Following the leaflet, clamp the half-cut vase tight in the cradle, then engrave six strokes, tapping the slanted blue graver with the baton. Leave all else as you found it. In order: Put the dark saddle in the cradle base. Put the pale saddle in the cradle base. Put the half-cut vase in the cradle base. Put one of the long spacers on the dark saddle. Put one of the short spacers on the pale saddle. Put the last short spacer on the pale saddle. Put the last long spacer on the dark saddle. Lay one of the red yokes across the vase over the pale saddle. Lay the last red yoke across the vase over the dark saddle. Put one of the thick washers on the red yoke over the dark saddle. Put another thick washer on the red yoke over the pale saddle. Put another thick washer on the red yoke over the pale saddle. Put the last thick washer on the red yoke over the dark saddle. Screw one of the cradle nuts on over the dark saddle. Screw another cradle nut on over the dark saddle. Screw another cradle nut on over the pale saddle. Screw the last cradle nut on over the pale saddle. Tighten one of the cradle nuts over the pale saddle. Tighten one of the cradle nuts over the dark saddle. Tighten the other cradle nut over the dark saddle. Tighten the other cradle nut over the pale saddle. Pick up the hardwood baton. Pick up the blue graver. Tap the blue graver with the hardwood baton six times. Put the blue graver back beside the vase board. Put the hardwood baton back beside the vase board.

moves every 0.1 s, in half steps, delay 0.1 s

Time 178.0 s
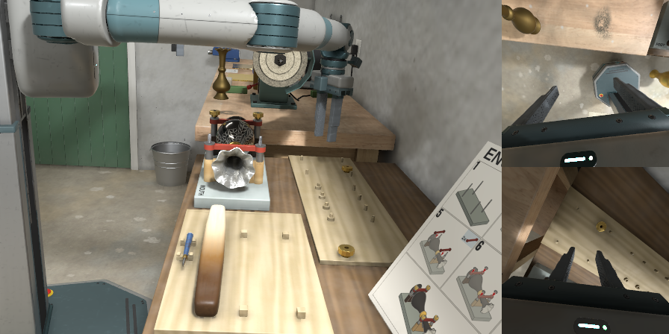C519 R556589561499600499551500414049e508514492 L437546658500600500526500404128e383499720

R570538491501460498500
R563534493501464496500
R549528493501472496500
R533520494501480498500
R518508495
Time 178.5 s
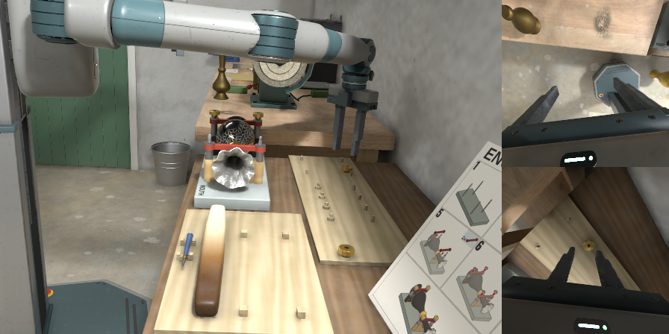C519 R569597560499600500571500430049e508519501 L437546658500600500526500404128e383499720

R507502498501496498500
hold
hold
hold
R501514498500500500492
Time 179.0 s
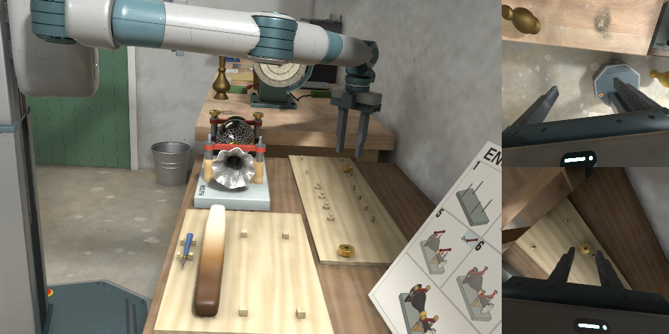C519 R570597560500600500572500431049e508519502 L437546658500600500526500404128e383499720

R501532498
R499550497
R499554497
R498548499
R496536499
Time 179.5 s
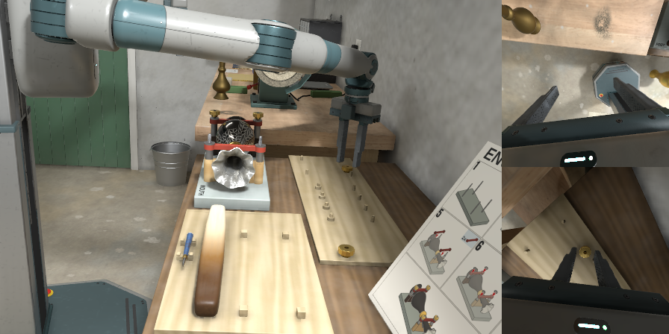C519 R570608560500600500572500431041e507525504 L437546658500600500526500404128e383499720

R496518499
hold
R499500497
R499500497500500500460
hold
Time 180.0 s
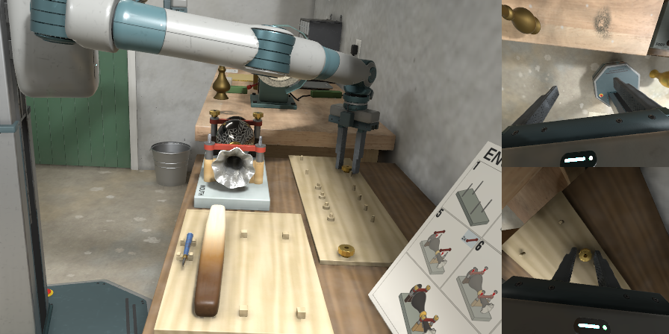C519 R570609560500600500572500431029e507526504 L437546658500600500526500404128e383499720

hold
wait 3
R497478497
R495458496
R489438490503492499500
R477432482502484501500
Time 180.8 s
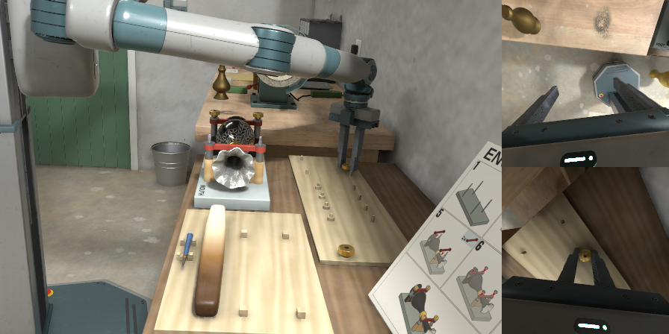C519 R570606560500600500572500431029e507523502 L437546658500600500526500404128e383499720

R459438472500472500500
R447448464499464502500
R440456457499458502500
R437458456501454503500
R435458455501454503500
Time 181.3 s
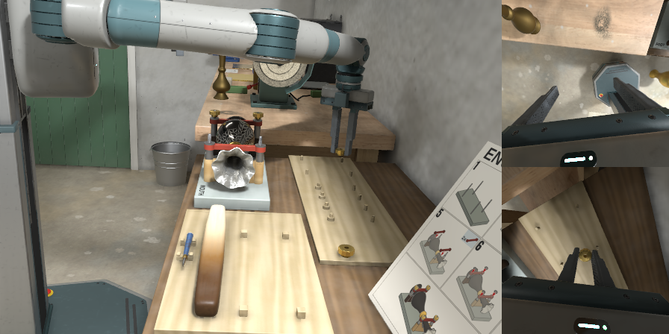C519 R559593553501600500588499453029e507516485 L437546658500600500526500404128e383499720

R435460455499454502500
R435460455499454502500e486474432
R435458455499452502500e485474436
R435458455499454502500e483476437
R435460455499454502500e481478441
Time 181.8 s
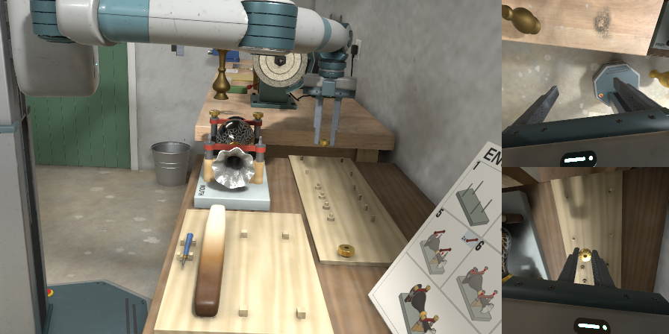C519 R546585543501600500599499486029e504510469 L437546658500600500526500404128e383498720

R436460458499454502500
R437458456499454502500
R437458456499454502500
R435460455499454502500
R435460455499452502500
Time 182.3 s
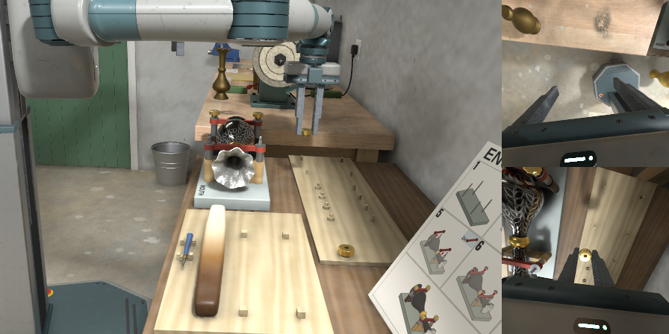C519 R534577535501600500599499517029e498506456 L437546658500600500526500404128e383499720

R435462455499454502500
R434468457499454502500
R435474455499454502500
R431482454499454502500
R431490452499454502500e469496448
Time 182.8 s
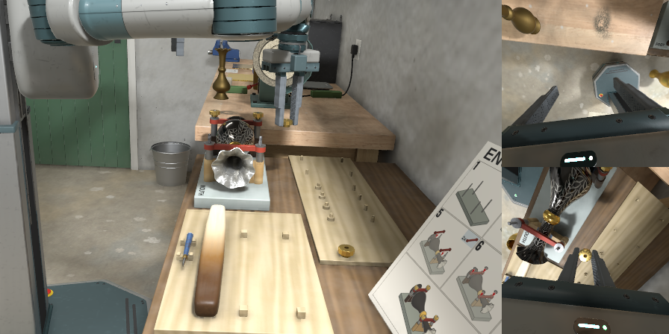C519 R520570526501600500587500550029e492504444 L437546658500600500526500404128e383499720

R433500455499456502500e469498452
R440508459499462502500
R456516473500474500500
R475520486
R491516495
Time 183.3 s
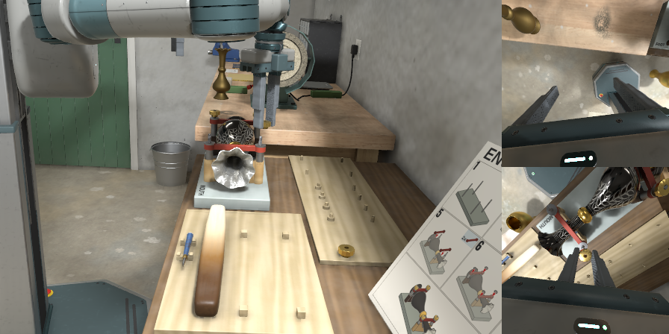C519 R507572518501600500570500572029e486505435 L437546658500600500526500404128e383499720

hold
hold
hold
R496504499
R496510499
R498514499
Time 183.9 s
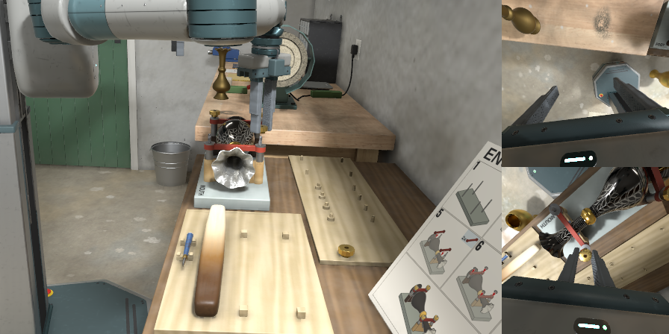C519 R507574518500600500569500572029e486506435 L437546658500600500526500404128e383499720

R498514499
R498516499
R498518499
R498520499
R498520499
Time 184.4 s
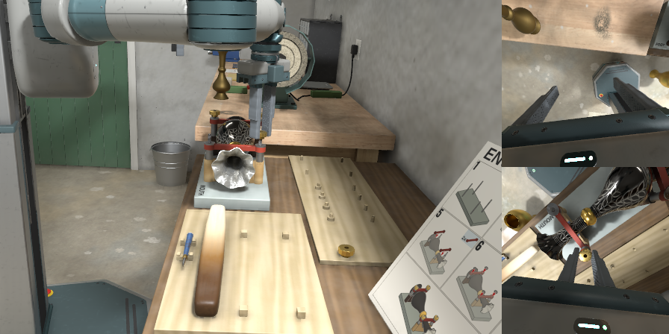C519 R507578518500600500569500572029e486508435 L437546658500600500526500404128e383499720

R498514499
hold
hold
R499502497500542500500
R498502499500586500500e502500501
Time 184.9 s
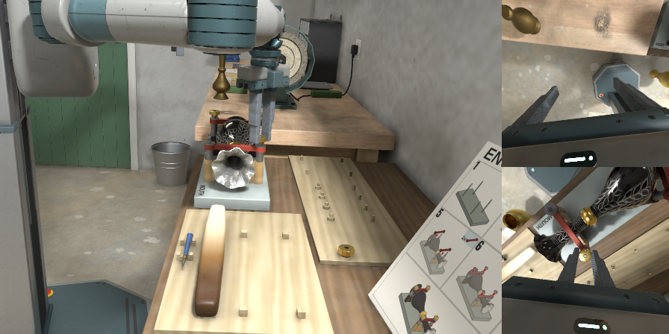C519 R507580518500600500570500571029e487509435 L437546658500600500526500404128e383499720

R498502499500618500500
R499502497500628500500
R499502497502630501500e499498497
R499502497502630501500
R499502497500630500500
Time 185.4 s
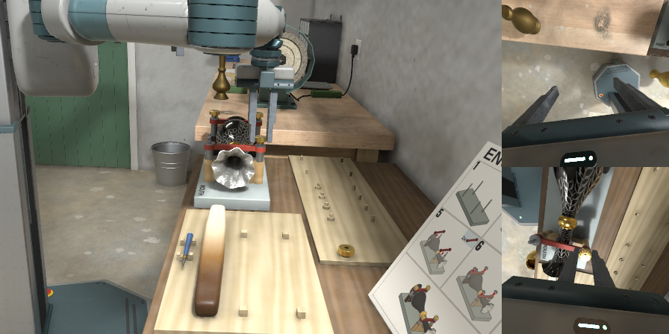C519 R507580518500600500600500494029e487508435 L437546658500600500526500404128e383498720

R499502497500632500500
R499502497500632500500e501498503
R499502497500632500500
R499502497500630500500
R497502497500630500500
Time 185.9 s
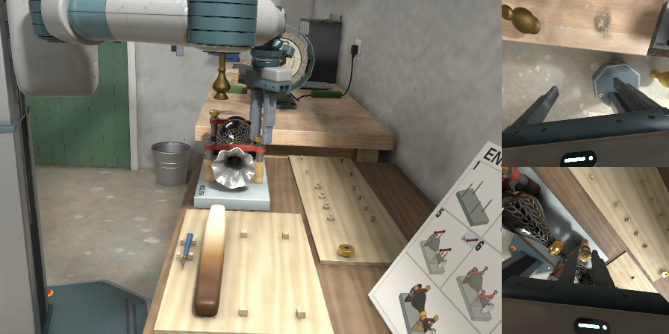C519 R507580518500600500551500414029e487508435 L437546658500600500526500404128e383499720

R497502497500630500500e501500503
R497502497500630500500
R497502497502630501500
R497502497502630501500
R496502499500632500500e502500501
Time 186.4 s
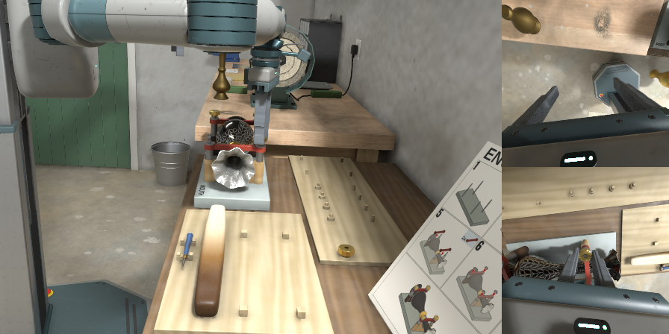C519 R507580518500600500450500413029e486509435 L437546658500600500526500404128e383499720

R496500499500632500500
R496502499500630500500
R496502499500622500500e503498505
R496500499500586500500
R496500499500546500500
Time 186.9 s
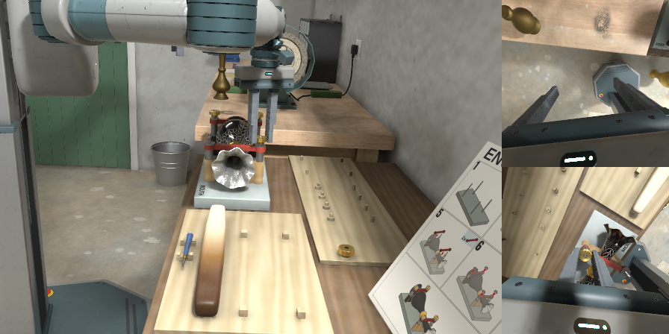C519 R507580517500600500401500486029e486508435 L437546658500600500526500404128e383499720

hold
hold
hold
hold
R498502499500500500510
R498502499500500500508
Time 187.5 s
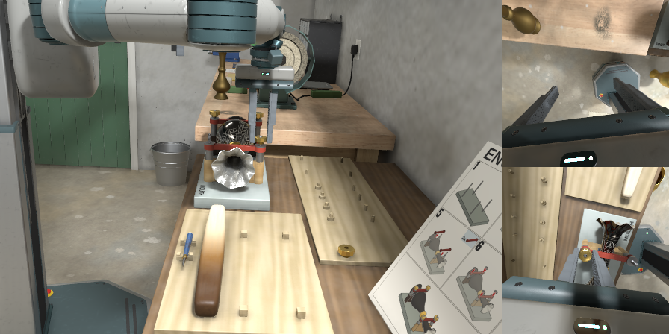C519 R507580517500600500400500493029e486508435 L437546658500600500526500404128e383499720

hold
hold
R498486499
R498466499
R500446494500498500500
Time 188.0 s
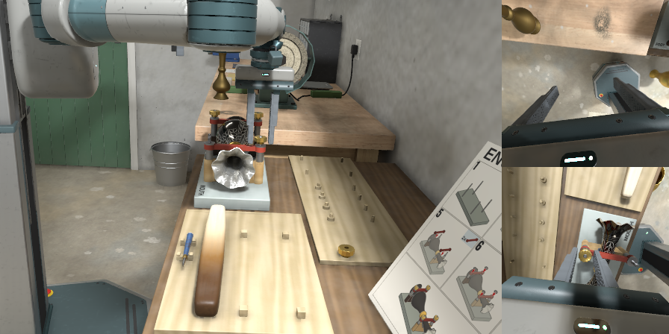C519 R507579518500600500400500493037e486507435 L437546658500600500526500404128e383499720

R504432487500496500500
R515440467500486500500
R530464440500474500500
R543492415500462500512
R551506401500456500500e453508445
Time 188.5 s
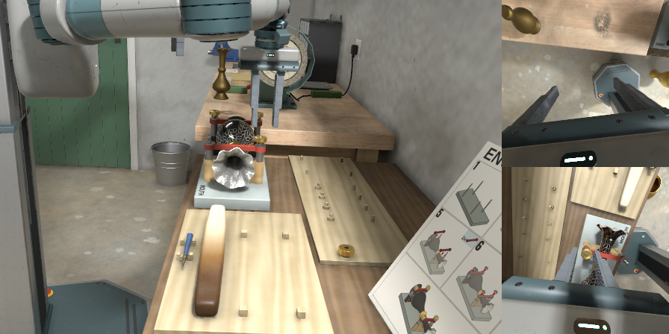C519 R511569511500600500401500483037e481505429 L437546658500600500526500404128e383499720

R553516397500454500500
R552520399500454500500
R549528400498454499500
R549534402499454497500
R548540404499454497500
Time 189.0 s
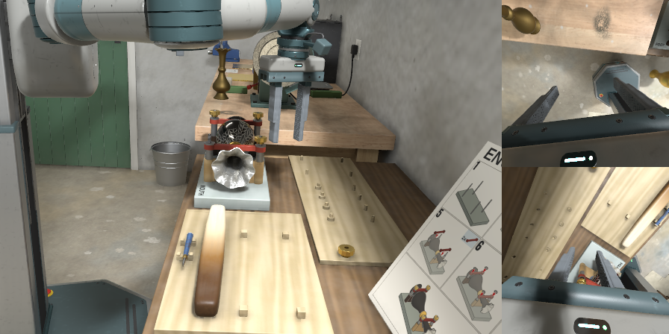C519 R522573490499600500413500451049e472508419 L437546658500600500526500404128e383499720

R550544405501454498500
R550546405500454500500
R549546407498454499500
R548546406499454497500e489512488
R548546406499454497500e490508491
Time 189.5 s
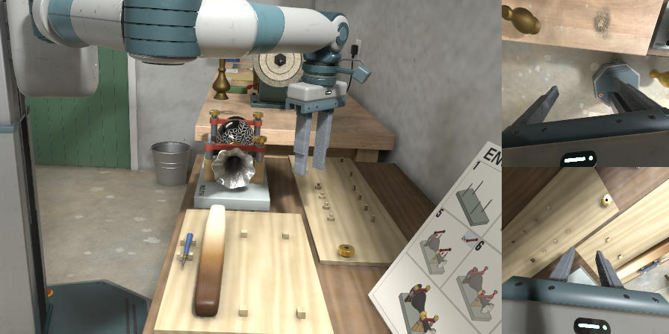C519 R534584467499600500438500422049e467512415 L437546658500600500526500404128e383499720

R548546406499454497500
R546544410499454497500
R544542416499456497500
R539538425499462497500
R532532441499470497500
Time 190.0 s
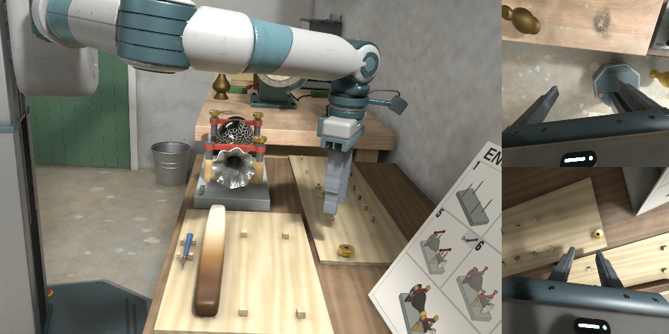C519 R543593449499600500464500407049e467514415 L437546657500600500526500404128e383499720

R523524457499478497500
R513514475499486497500
R504506487
R499500496500498500500
hold
